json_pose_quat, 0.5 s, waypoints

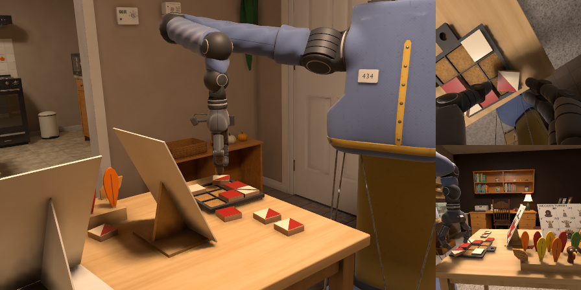R 477 -399 79, -1 0 -100, -81 -58 1, 63, tips 0 -43 177, 15 42 178, -15 42 178. Camera 1443 356 435, -76 -60 -23, -61 79 -4
{"arm": {"position": [0.477, -0.399, 0.079], "rotation": [0.003, 0.889, -0.458, -0.004], "gripper": 0.063, "thumb": [0.000, -0.043, 0.177], "index": [0.015, 0.042, 0.178], "middle": [-0.015, 0.042, 0.178]}}

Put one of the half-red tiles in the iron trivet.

{"arm": {"position": [0.477, -0.398, 0.040], "rotation": [0.004, 0.887, -0.461, -0.006], "gripper": 0.064, "thumb": [0.000, -0.044, 0.177], "index": [0.015, 0.043, 0.179], "middle": [-0.015, 0.043, 0.179]}}
